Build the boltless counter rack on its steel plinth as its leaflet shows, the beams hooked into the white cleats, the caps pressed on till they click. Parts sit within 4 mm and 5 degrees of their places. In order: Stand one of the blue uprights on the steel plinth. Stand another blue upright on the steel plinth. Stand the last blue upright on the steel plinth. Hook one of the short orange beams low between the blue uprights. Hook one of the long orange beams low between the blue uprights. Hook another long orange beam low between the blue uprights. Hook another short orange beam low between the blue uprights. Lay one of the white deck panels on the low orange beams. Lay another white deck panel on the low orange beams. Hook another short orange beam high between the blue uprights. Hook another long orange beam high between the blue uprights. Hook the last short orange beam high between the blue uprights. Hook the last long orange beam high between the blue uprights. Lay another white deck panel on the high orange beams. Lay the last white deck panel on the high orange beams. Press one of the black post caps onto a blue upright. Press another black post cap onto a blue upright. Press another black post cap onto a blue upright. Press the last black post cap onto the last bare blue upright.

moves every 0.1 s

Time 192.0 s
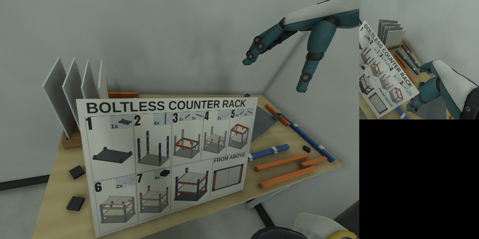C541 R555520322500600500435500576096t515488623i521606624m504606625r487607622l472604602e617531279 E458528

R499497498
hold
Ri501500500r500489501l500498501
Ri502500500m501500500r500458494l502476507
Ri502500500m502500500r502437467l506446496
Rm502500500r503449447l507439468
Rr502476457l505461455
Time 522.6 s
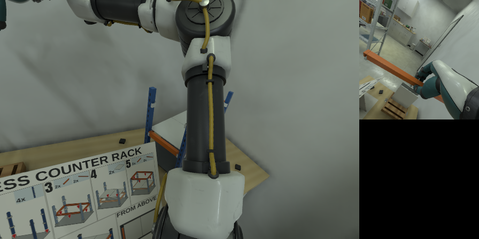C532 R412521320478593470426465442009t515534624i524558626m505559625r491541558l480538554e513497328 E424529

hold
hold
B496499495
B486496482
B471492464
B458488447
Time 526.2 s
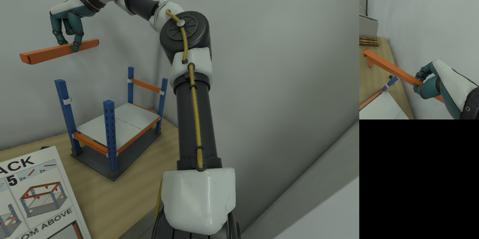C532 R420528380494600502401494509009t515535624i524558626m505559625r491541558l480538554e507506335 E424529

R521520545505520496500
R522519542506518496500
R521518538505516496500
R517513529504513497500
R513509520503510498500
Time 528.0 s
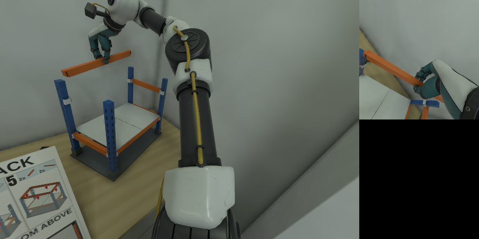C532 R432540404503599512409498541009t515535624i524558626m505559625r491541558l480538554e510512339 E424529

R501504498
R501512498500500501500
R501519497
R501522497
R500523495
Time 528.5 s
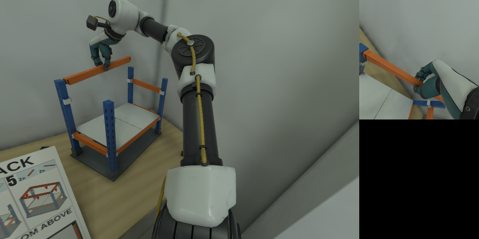C532 R432548403502599512409497541009t515535624i524558626m505559625r491541558l480538554e513514340 E424529

R499523493
R500521495498500501500
R502518498496500502500
R503515501494500503500
R503510502493500504500
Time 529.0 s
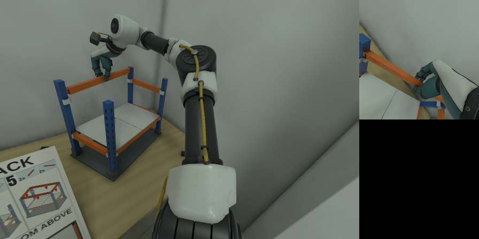C532 R431558403499600506409497541009t515535624i524558626m505559625r491541558l480538554e517519343 E424529

R502508501494501503500
R502506499
R501505497498500501500
R501504496
R500503497498500501500
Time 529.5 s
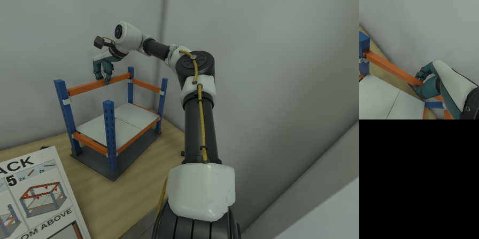C532 R431562403497600501409497542009t515535624i524558626m505559625r491541558l480538554e517522345 E424529

R501502498498500501500
R501501499
R502500499499500501500
hold
R502499499
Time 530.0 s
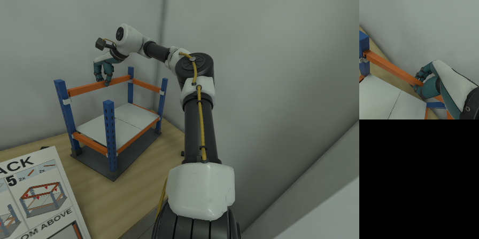C532 R431563403496600498409497542009t515535624i524558626m505559625r491541558l480538554e517523345 E424529

hold
hold
hold
hold
hold
R501499498499500500500
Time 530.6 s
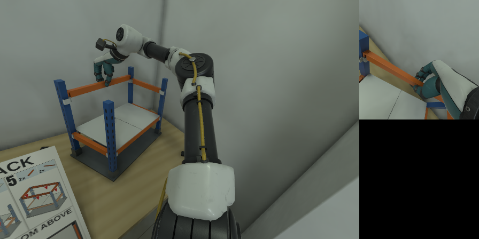C532 R431563403496600498409497542009t515535624i524558626m505559625r491541558l480538554e517523345 E424529

R501501499
R501504499
R501506499
R502507498
R502506498
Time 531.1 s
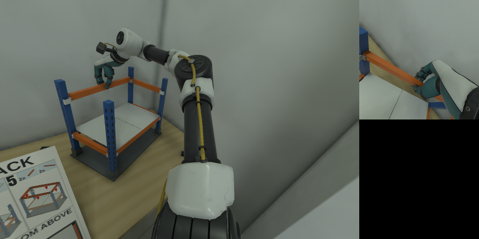C532 R431566403496600497409497542009t515535624i524558626m505559625r491541558l480538554e517525346 E424529

R501503498500499501500
R501501498
hold
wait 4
Rt501510497i499495498m500496498
Rt500499500i500499500m500499500
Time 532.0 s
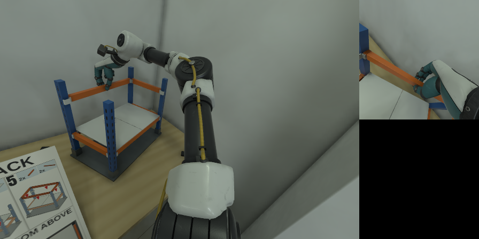C532 R431568403495600497409496541009t515534624i524558626m505559625r491541558l480538554e517526346 E424529

Rt500498500i500502500m500502500
Rt500496500i500504500m500504500
Rt500492500i500511500m500509500r500500502l500500501
R501499498t500492500i500510499m500508500r500498503l500500502
Rt500496500i500506499r500500506l500501504
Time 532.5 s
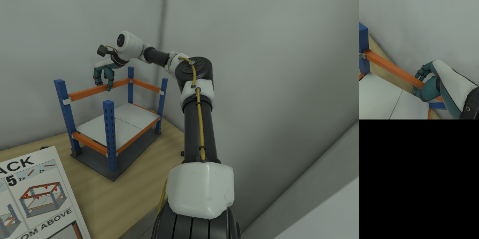C532 R431568403495600497409497541028t515525624i524569625m506568625r491539561l479538555e517526346 E424529

Ri500501500m501502500
R502491498m501500500l500500503
R502479498r499500502
R501468494500498499500i500499500l500500501
R499465487500494497500
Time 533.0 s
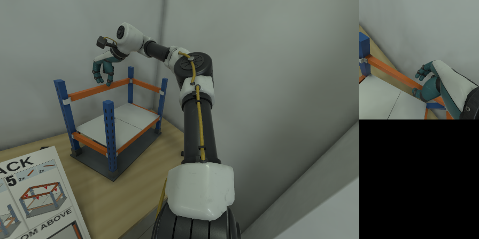C532 R431560403496600497408497540028t515526624i524569626m506568625r490540565l479539559e516523345 E424529

R497468478500489496500
R496473471500484495500
R496477466500481494500
R497478464499480494500
R497479463499480494500
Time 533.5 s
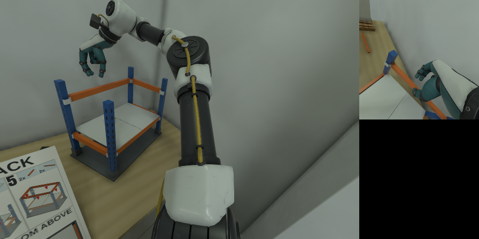C532 R429549389506600497401506513028t515526624i524568626m507568625r490540566l479539559e511515341 E424529

R498480464499480495500
R499483464499480496500
R499485465499479496500
R500488465499479496500
R501491465498479496500
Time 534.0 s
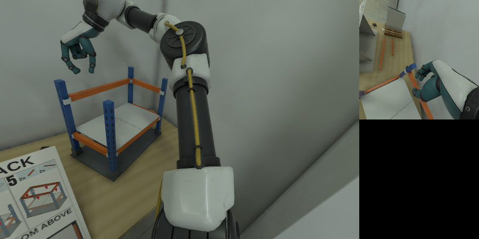C532 R429542374513599499402513482028t515526624i524568626m507568625r490540566l479539559e507509337 E424529

R502494466498480496500
R503496467498480497500
R504498467498480497500
R505501467497479497500
R506502468497479498500
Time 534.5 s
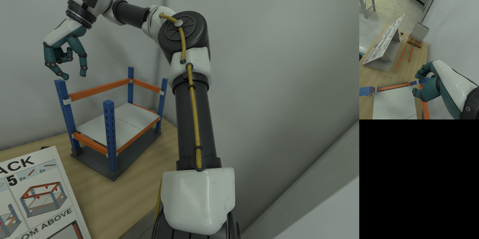C532 R430542359519598502415517450028t515526624i524568626m507568625r490540566l479539559e506506334 E424529

R506503468497479498500
R507503470497481498500
R507503472497482498500
R507502476497484499500
R506501482497488499500
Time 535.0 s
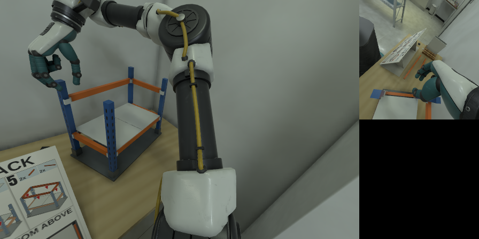C532 R433544345520598504437516424028t515526624i524568626m507568625r490540566l479539559e506503332 E424529

R505500488498493499500
R503499493499496500500
hold
hold
hold
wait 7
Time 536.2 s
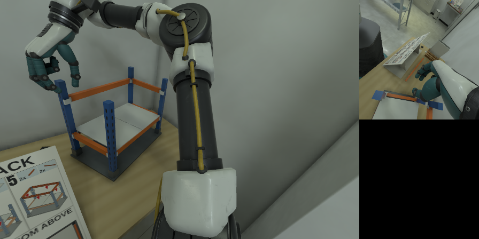C532 R434544343521598503441515420028t515526624i524568626m506568625r490540566l479539559e507503332 E424529

B501500503
B506500513
B513501528
R497500499500500499500 B520502543
R496500499 B526503556
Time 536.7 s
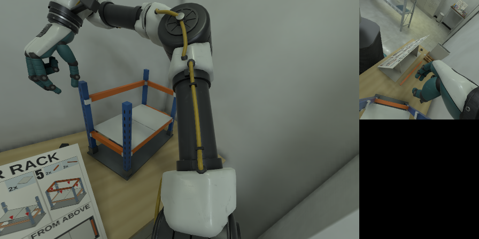C532 R433544343521598503441515420028t515526624i524568626m507568625r490540566l479539559e509503332 E424529

B531504566
B534505572
B535505576
B535505576
B534505573
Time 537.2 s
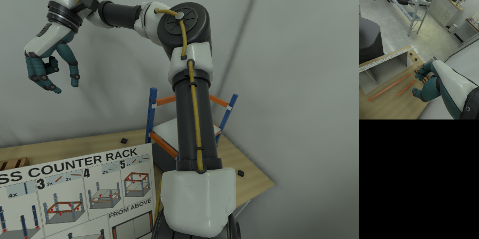C532 R434544343521598503441515420028t515526624i524568626m507568625r490540566l479539559e511503332 E424529

B531504568
B527503558
B521502546
B515502532
B507501516
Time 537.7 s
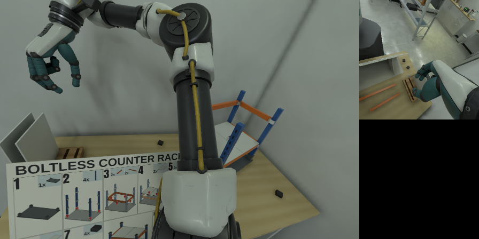C532 R434544343521598503441516420028t515526624i524568626m507568625r490540566l479539559e509503332 E424529

hold
hold
hold
hold
hold
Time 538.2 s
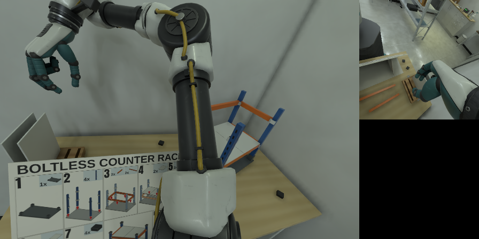C532 R434544343521598503441515420028t515526624i524568626m507568625r490540566l479539559e506503332 E424529

hold
hold
R503509503500497500500t500501500i500498500m500498500
R505521507500493501500t501503500i500497500
R507535512500488501500t501511497i499493498m500495498r500500498l500501498
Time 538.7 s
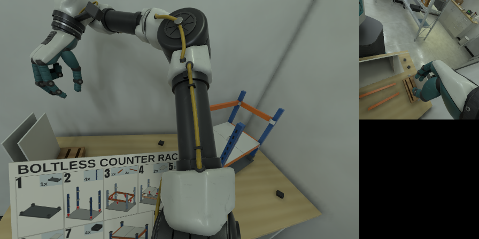C532 R434549345520598504446515417024t515528624i524566626m506566625r490540566l479539559e506505333 E424529

R509542515500485501500t500503499i500497499m500498499r501500500l500501500
R511547515500483501500t500498501i500501500m500500501r500500501l500500501
R513549514500483502500
R515550512499482503500m500501501
R517551511499482503500
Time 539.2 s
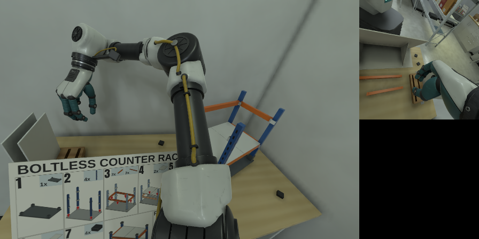C532 R440573353515598508471513405023t515527625i524565625m507566626r490540566l478539560e506515340 E424529

R518551510498482503500
R520550508498482503500
R522550506497481503500
R523549504497481503500
R524548503496481504500
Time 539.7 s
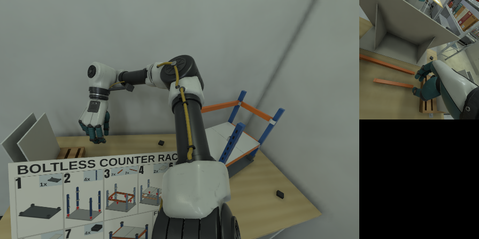C532 R449599356508599507501507400023t515527625i524566625m507566625r490540566l478539560e509526346 E424529

R525546501495482504500
R524542499495484504500
R523536498496485504500
R518527497497488503500
R514518497497492502500
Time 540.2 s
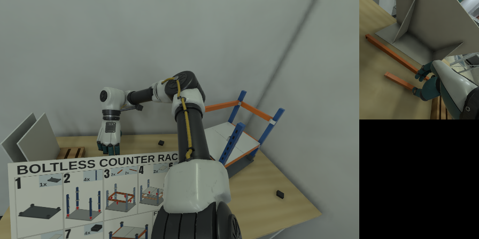C532 R459617356500600501525501403023t515527625i524566625m507566625r490540566l478539560e513537350 E424529

R507509498498496501500
R504503498
hold
hold
R501498499
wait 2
R501507499
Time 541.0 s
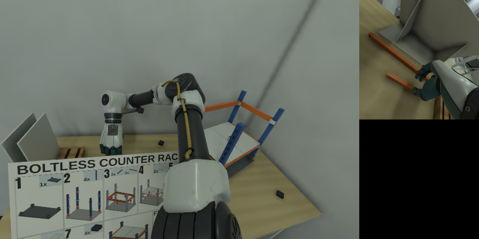C532 R460619356500600500527500404023t515527625i524566625m507566625r490540566l478539560e513538350 E424529

R502516499501499500500
R502521499
R501519499
R501516499
R501513499
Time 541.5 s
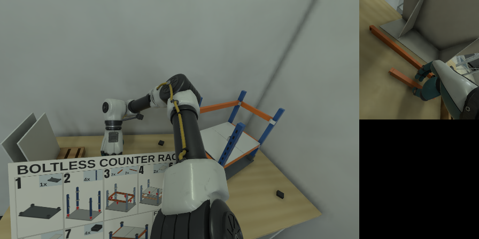C532 R460628356500600500528500404023t515527625i524566625m507566625r490540566l478539560e509540350 E424529

R501511499
R501508499
R501505499
R501502499
hold
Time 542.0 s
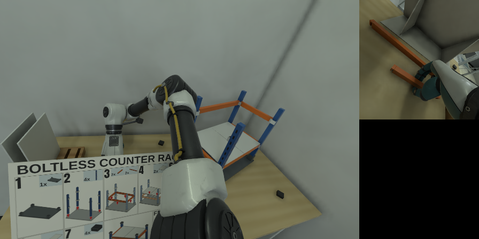C532 R460633356500600500528500404023t515527625i524566625m507566625r490540566l478539560e507541350 E424529

hold
R501498498
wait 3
Rt500506500i500496500m500495500
hold
Rt500506500i500495500m500495500
Rt500505500i500495500m500494500
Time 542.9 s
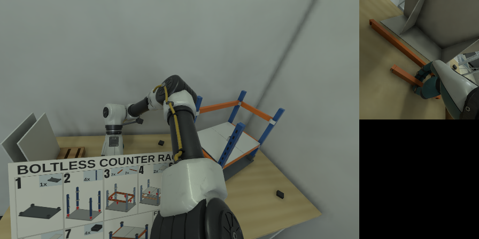C532 R460633356500600500528500404015t515532625i524562625m507561625r490540566l478539560e507541350 E424529

Rt500505500i500495500m500495500
Rt500501499i500499500m500499499
Rt501509497i499497499m499496498r500500499l501500499
Rt501517494i499494497m499493496r500500497l501500497
Rt502522492i498491496m499490495
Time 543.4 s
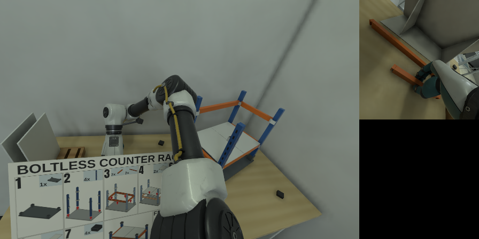C532 R460633356500600500528500404009t515535624i524559625m506559625r490540564l479539558e507541350 E424529

Rt502520492r500500497l501500497
Rt502520493r500500497l501500497
Rt502519493i499490497
Rr500500497l500500498
Rr500501497l500500498
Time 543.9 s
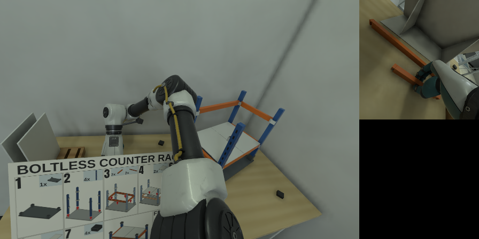C532 R460633356500600500528500404009t515535624i524559625m506559625r490540560l479539554e507541350 E424529

hold
Rr500500498l501499501
hold
Rr500500499l501499501
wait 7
R501490499
R501482499
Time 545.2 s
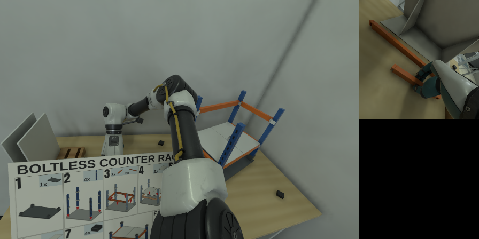C532 R460631356500600500528500404009t515535624i524559625m506559625r490540558l479538554e508541350 E424529

R501474499
R501471498
R501472499
R501477499
R501486499
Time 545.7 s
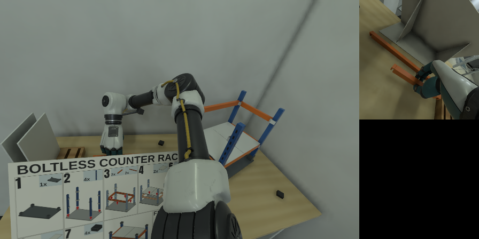C532 R460620356500600500528500404009t515535624i524559625m506559625r490540558l479538554e513538350 E424529

R501492499
hold
hold
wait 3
R499485498
R498471498
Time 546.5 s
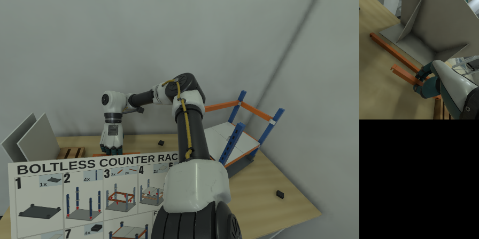C532 R460618356500600500528500404009t515535624i524559625m506559625r490540558l479538554e514538350 E424529

R498455499
R498448499500501501500
R497441501500504501500
R495440503501507502500
R491440506502511503500
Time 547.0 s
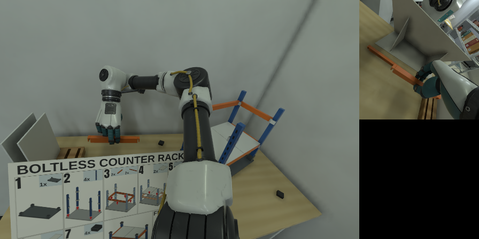C532 R458594357498600501524501403009t515535624i524559625m506559625r490540558l479538554e518532349 E424529

R487440507503514504500
R485442508503517505500
R484443508502518506500
R485442507501519508500
R486441506501519508500
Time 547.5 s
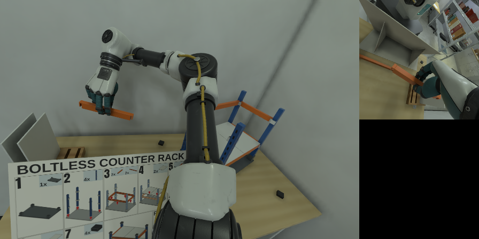C532 R451567362490599506496506400009t515535624i524559625m506559625r490540558l479538554e519522345 E424529

R489440504500518509500
R491440502500517509500
R494443501499515509500
R496448500499514508500
R498460499498510506500
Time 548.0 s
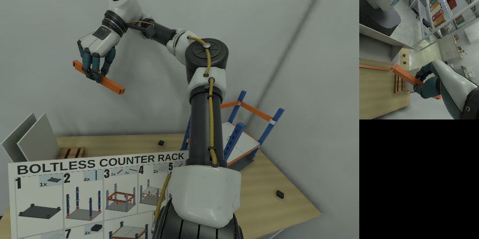C532 R446540364479597509469502405009t515535624i524559625m506559625r490540558l479538554e520514341 E424529

R500469498499507505500
R501483498499504503500
R501491498
hold
hold
hold
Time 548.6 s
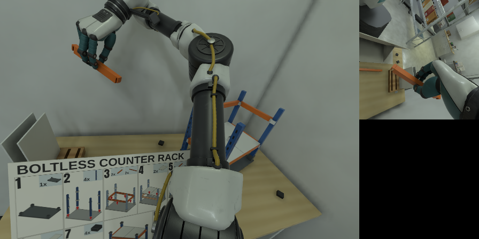C532 R445532364475596509462499408009t515535624i524559625m506559625r490540558l479538554e521512339 E424529

R501498498
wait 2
B499500497
B495501487
B490503472
B486505456
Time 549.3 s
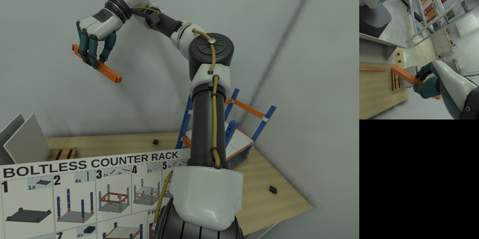C532 R446532363475596509462499408009t515535624i524559625m506559625r490540558l479538554e520511339 E424529

B481506443
B478507433
B475508427
B475509424
B474509423
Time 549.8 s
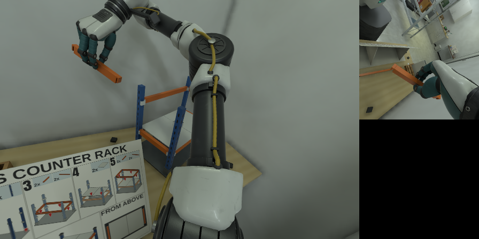C532 R445532363475596509462499407009t515535624i524559625m506559625r490540558l479538554e517512339 E424529

B476509427
B478508433
B481506443
B485504455
B490503469
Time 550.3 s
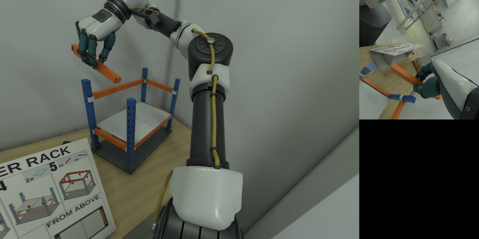C532 R445532364474596509462499407009t515535624i524559625m506559625r490540558l479538554e518512340 E424529

B495502485
hold
hold
hold
hold
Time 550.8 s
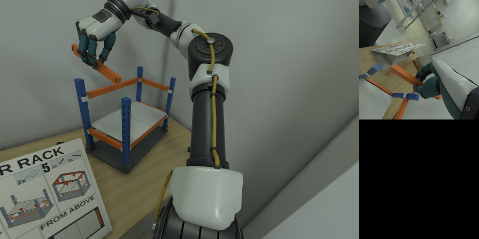C532 R445532364475596509462499407009t515535624i524559625m506559625r490540558l479538554e521512339 E424529

hold
hold
hold
hold
R502507499
R504515499
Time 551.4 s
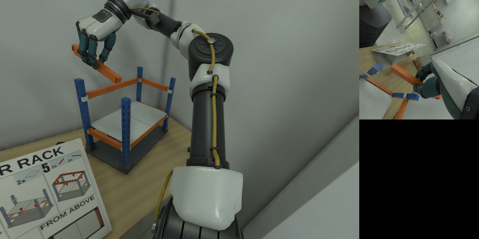C532 R445532364475596509462499407009t515535624i524559625m506559625r490540558l479538554e522512339 E424529

R505518499501501500500
R504514499
R502508498
R501504498
R501500498
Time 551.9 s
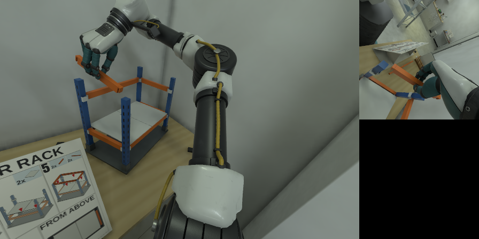C532 R446539364475596510461500408009t515535624i524559625m506559625r490540558l479538554e525516342 E424529

hold
hold
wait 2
R501506499499499500500
R501515499
R502523499
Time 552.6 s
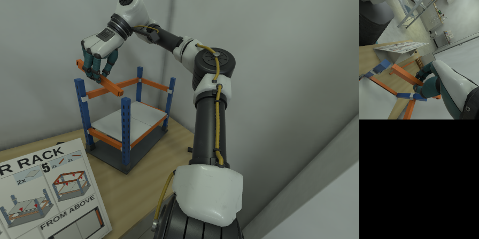C532 R446544364475596509462499407009t515535624i524559625m506559625r490540558l479538554e526518343 E424529

R502525498
R503526497
R503525497500500499500
R502520498498500496500
R499515499496500492500
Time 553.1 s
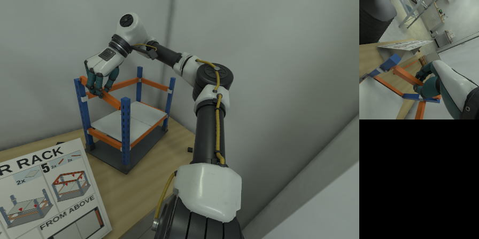C532 R447556364478597508462499408009t515535624i524559625m506559625r490540558l479538554e529527346 E424529

R498510499495500489500
R498507499495500488500
R499505499496500491500
R500505499498500494500
R501505499499500496500
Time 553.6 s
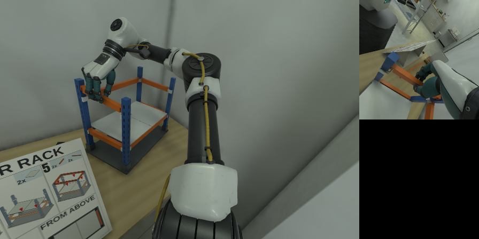C532 R447560364493600501462498408009t515535624i524559625m506559625r490540558l479538554e521522345 E424529

R502505498499500497500
R502505498498500496500
R501504498498500496500
R500502499499500496500
R499501499499500497500
